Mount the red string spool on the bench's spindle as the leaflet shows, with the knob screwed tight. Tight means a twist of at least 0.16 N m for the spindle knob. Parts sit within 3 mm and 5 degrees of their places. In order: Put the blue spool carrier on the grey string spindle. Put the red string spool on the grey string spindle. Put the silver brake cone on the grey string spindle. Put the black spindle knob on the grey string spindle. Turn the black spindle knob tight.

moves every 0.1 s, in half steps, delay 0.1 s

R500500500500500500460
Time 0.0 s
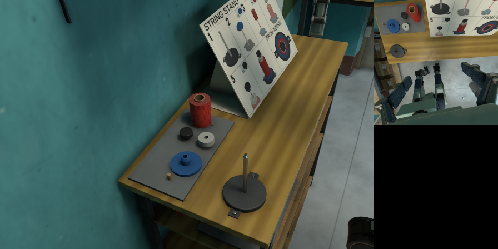C540 R564582425500600499531501595138e623492365

R495506496500500500460
R486516492500500500460
R471532482500502500460
R459548472500504500460
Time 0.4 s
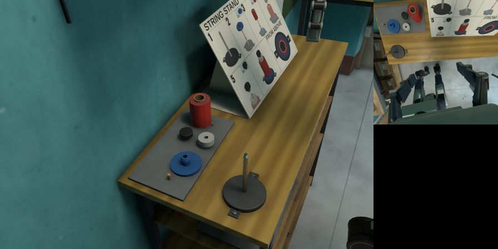C540 R560586423500600499531501595105e621492366

R446560465500504500460
R437568460502506501460
R431574458502506501468
R429572458500506500500
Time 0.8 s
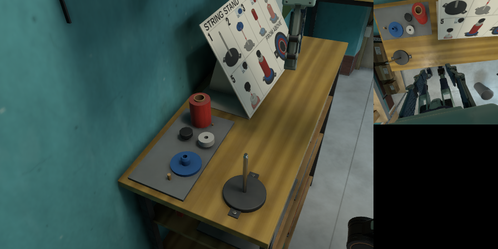C540 R547600415500600500535500594047e612494369

R429568461499508502500
R426566461500508503500
R420564462500506503500
R418560465500506503500
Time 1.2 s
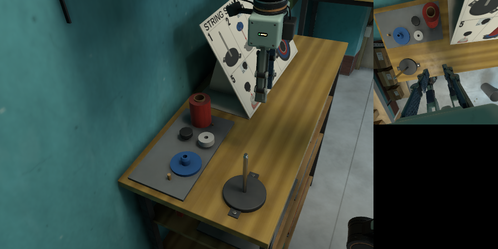C540 R530615407501600499540500592044e597501372

R415556468500508503500
R413554468502508501500
R409552470502506501500
R407550472500506503500
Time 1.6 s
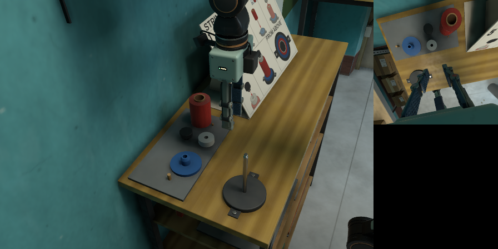C540 R511628400501600500545499589044e580512373

R410548471500508503500
R416544474500506503500
R427536480500504503500
R440528485
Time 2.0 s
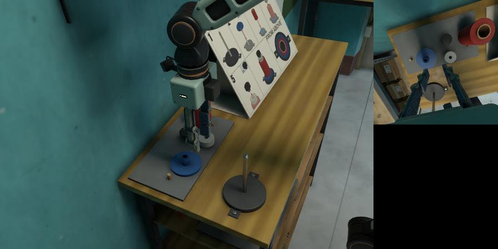C540 R493638395501600500549499587044e566526372

R459520490
R475512493
R488506496
R494502498
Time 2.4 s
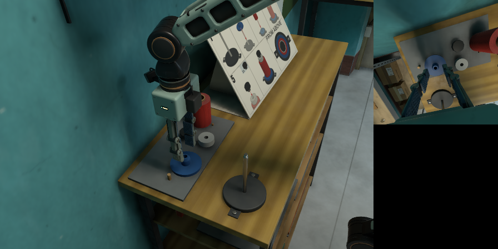C540 R486641393501600500550500587044e561531372

hold
hold
hold
R502510501
R502522501
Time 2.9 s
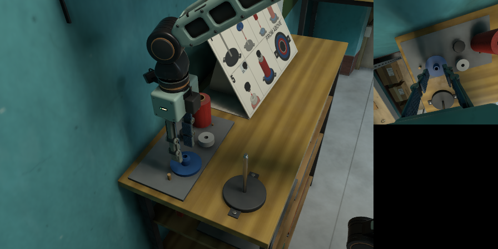C540 R486642393500600500550500587044e561532372

R503532500
R502534501
R502528501
R500518500
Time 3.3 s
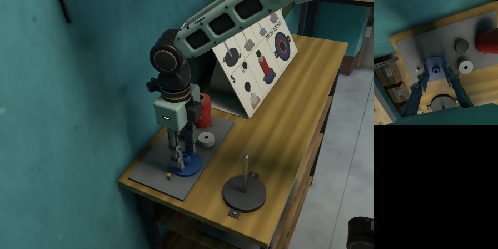C540 R487649394500600500550500587044e560535372

R500508500
R500502500
hold
R500498500500500500471
hold
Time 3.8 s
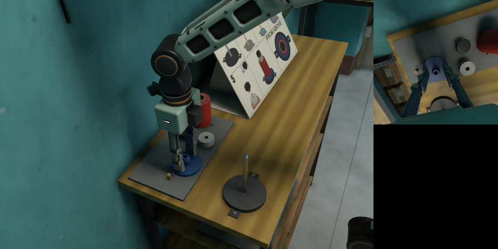C540 R486650394500600500550500587044e559535372

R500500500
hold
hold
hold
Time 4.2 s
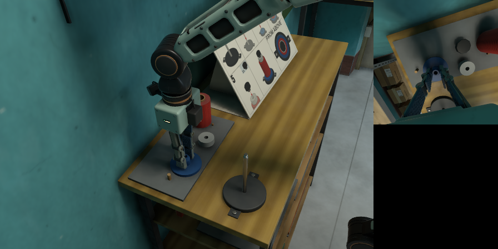C540 R486649394500600500550500587023e559535372

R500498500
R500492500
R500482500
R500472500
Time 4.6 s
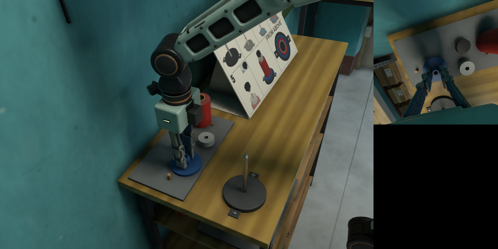C540 R487648394500600500550500587023e560534372

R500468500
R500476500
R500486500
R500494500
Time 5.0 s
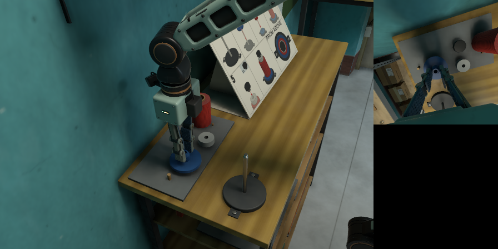C540 R487643394500600500550500587024e561531372

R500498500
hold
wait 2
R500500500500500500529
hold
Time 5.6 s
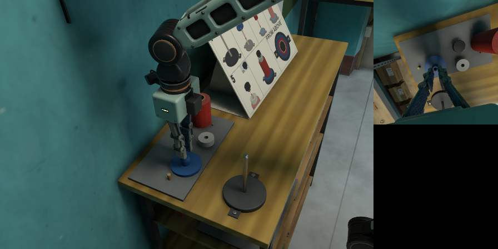C540 R487642394500600500550500587015e562531372

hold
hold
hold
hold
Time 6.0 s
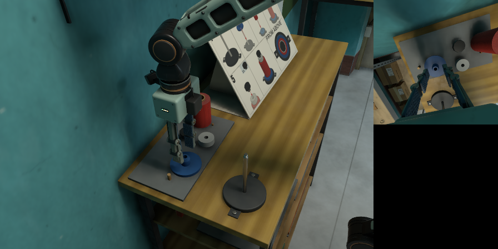C540 R487642394500600500550500587044e562531372

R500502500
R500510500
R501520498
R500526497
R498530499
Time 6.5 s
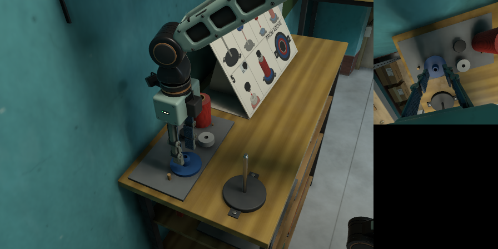C540 R487645393500600500550500587044e561533372

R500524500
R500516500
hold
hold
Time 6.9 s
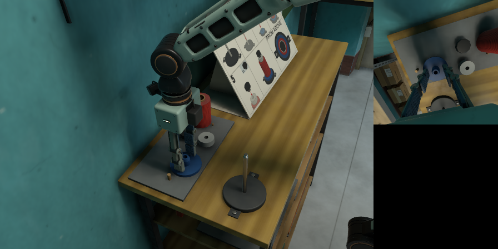C540 R487650393500600500550500587044e559535372

R500500500500500500472
hold
hold
hold
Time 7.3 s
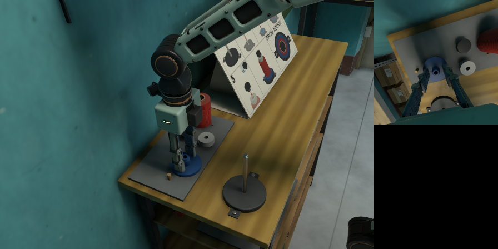C540 R486650393500600500550500587031e559535372

hold
hold
R500498500
R500490500
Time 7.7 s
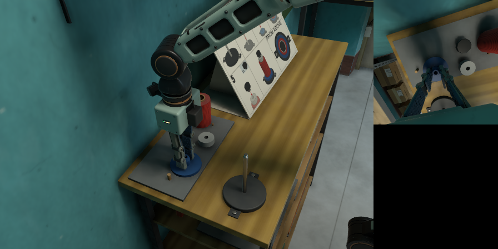C540 R487650393500600500550500587023e559535372

R500480500500500500490
R500472500
R500468500
R500476500
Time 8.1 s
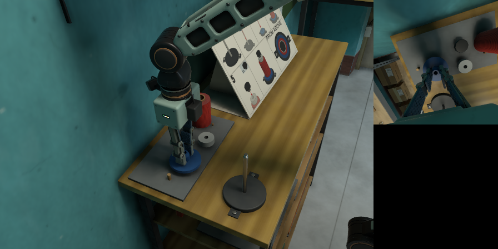C540 R487644393500600500550500587023e561532372

R500486500
R500494500
hold
hold
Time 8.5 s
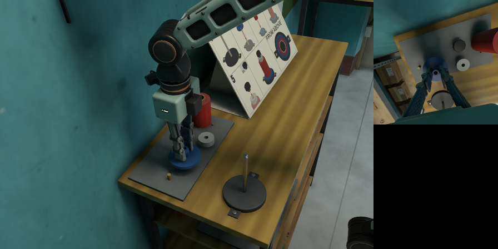C540 R487642393500600500550500587023e562531372

R500500500
R501498498
R510492498
R522484495
R540472491
R556462488
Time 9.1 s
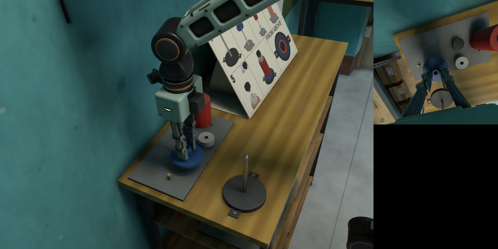C540 R490640392500600500550500587023e566525371

R568452485
R578446483
R582444481
R582444481
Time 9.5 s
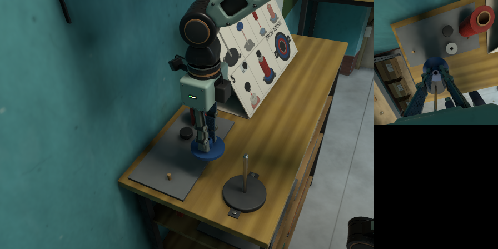C540 R506629389499600500550500587023e580510367

R575448483
R568452485
R555462485
R542472490
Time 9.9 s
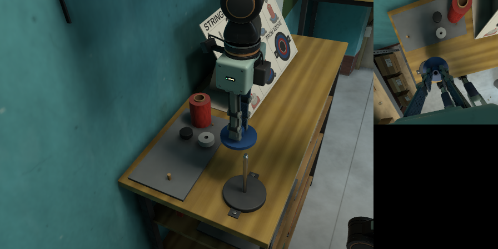C540 R521618385499600500550500587023e595500363

R528480494
R518488497
hold
hold
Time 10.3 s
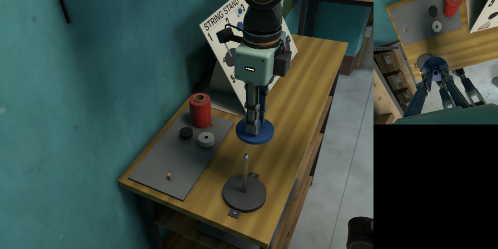C540 R527614383500600500550500587023e599498362

R500500500
hold
hold
R493500487
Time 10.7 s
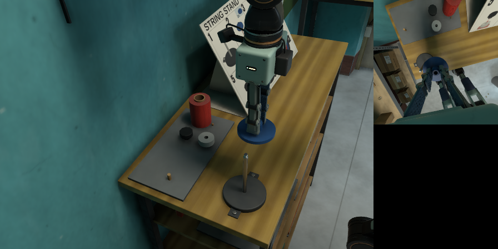C540 R527614383500600500550500587023e599498362

R484500472
R477502456
R473502450
R479504460
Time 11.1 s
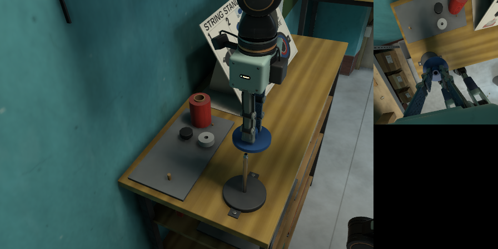C540 R522614375500600500550499587023e596499360

R485506470499498502500
R491512482
R496518492
R498520499
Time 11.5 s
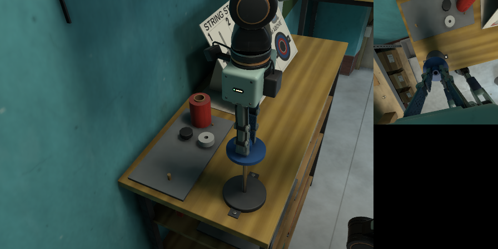C540 R520617370500600500549500587023e594500359

R500518500
R502514501
R500512500
R500508500
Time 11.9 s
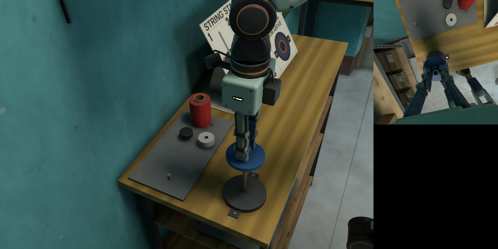C540 R520620370500600500549500587023e592501360

hold
hold
hold
R500510500
R500524500
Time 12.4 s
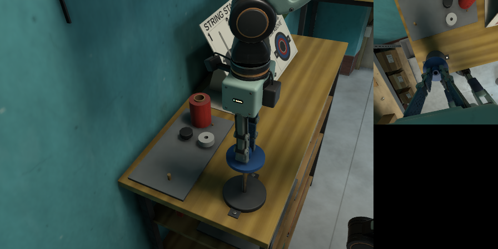C540 R520621370500600500549500587023e592502360

R500542500
R500554500
R500560500
R500562500
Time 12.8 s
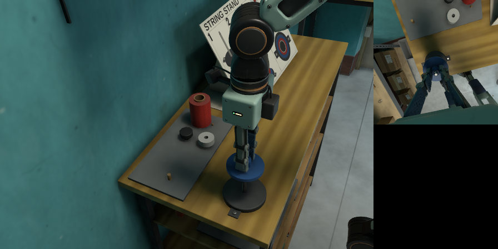C540 R520631370500600500549500587023e586505360

R500562500
R498556499
R500546500
R500534500
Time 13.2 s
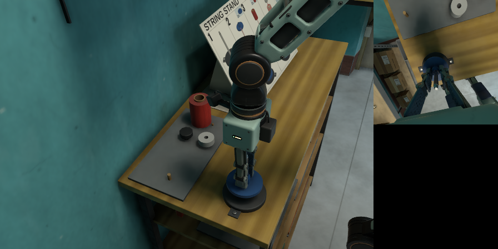C540 R520644370500600500549500587023e579510361

R500522500
R500514500
hold
hold
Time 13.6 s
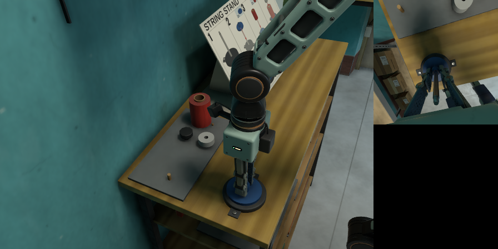C540 R520649370500600500549500587023e577512362

R500504500500500500514
hold
hold
hold
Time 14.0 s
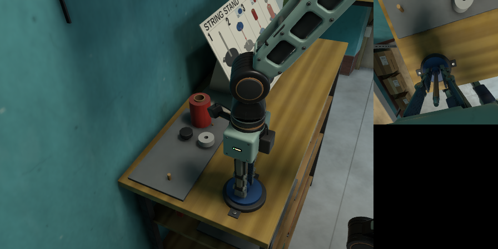C540 R520649370500600500549500587037e577512362

hold
hold
R500484500500500500540
R500466500
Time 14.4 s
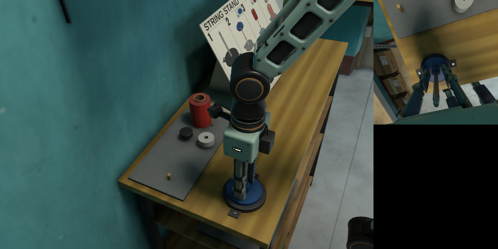C540 R520648370500600500549500587037e578511361

R500440500
R500420500
R500404500
R502398501
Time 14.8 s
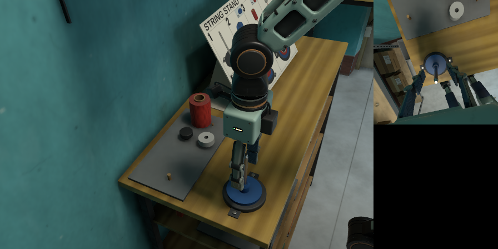C540 R520631370499600500549500587077e587504360

R510404503500496497500
R522418508500490497500
R541448520500486500500
R559482529500482500500
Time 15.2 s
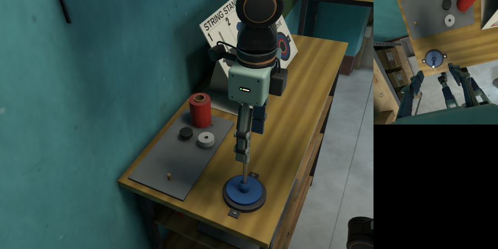C540 R525614372499600500543500590077e600498360

R562520547500476497500
R552546563500472497500
R524554578501472498500
R494546587501472498500
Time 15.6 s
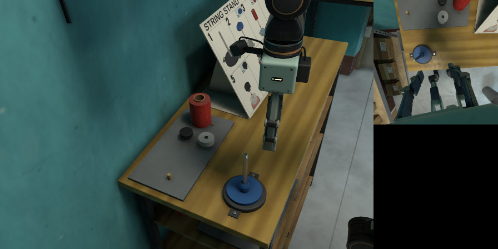C540 R536621385500600500524500597077e602497364

R464528589500472500500
R444514589500470500500
R431506589503470500500
R426504582503472500500
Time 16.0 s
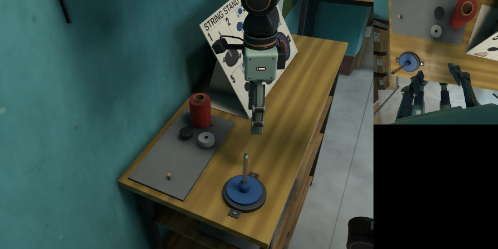C540 R525625405500600499502501600077e590505375

R423502577502472501500
R420502577502472501500
R422506571502476501500
R427506565502482501500
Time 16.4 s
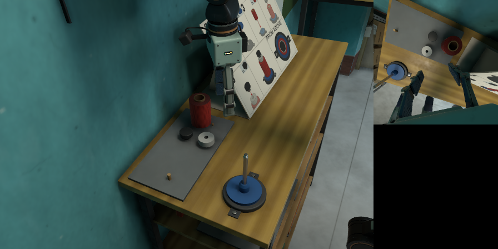C540 R509626423501600499481501598077e578518386

R440504552502490501500
R449504541
R466504526
R480502515
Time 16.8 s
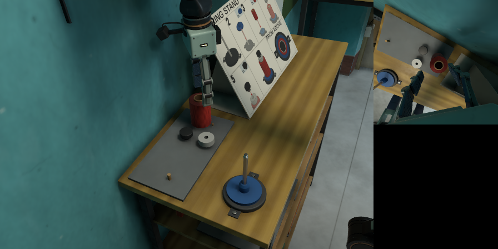C540 R498627432501600499476501597077e571530392

R492500507
hold
hold
hold
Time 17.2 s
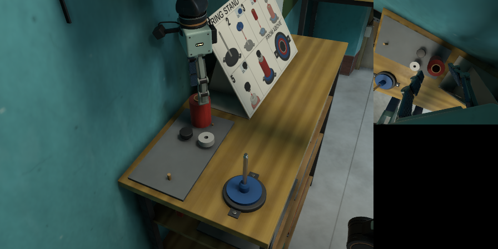C540 R497627433500600500477500597077e570531393

hold
R498516499
R500532500
R500546500
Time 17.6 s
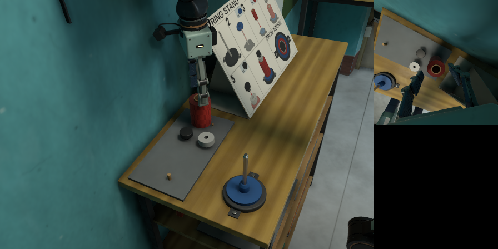C540 R497631433500600500477500597077e570532393

R499546502
R500538500
R500526500
R502510501
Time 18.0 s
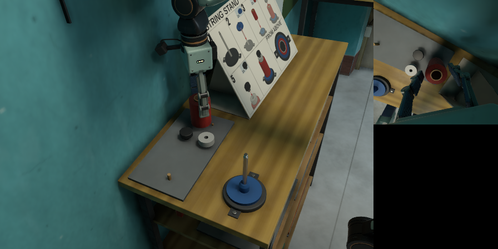C540 R497639433500600500477500597077e568535394

hold
R500500500
R498500499500500500471
hold
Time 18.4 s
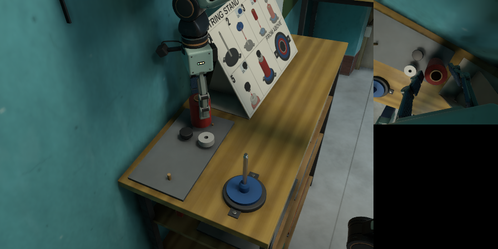C540 R497639433500600500477500597075e568535394

R500500500
hold
hold
hold
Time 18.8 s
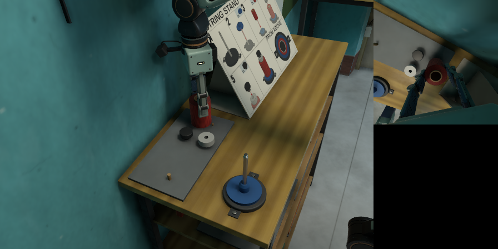C540 R497639433500600500477500597057e568535394

R500498500
R500490500
R500480500
R500472500
R500468500
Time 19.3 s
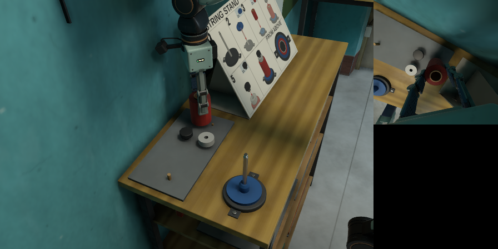C540 R497636433500600500477500597057e569534394

R500474500
R500486500
R500494500
hold
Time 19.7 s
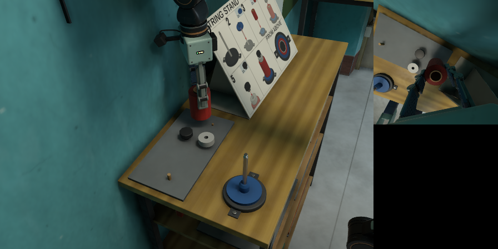C540 R497632433500600500477500597057e569533393

hold
hold
R513502493
R529504483499502502500
R549498468499512502500
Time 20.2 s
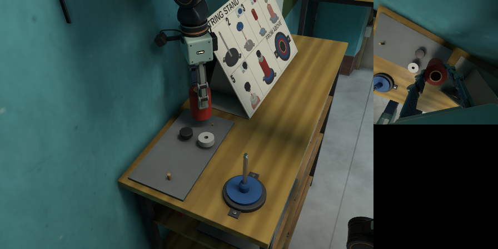C540 R499632432500600500477500597057e571529392

R565490455500522500500
R572474440500528500500
R569460430498532499500
R561456421500534497500
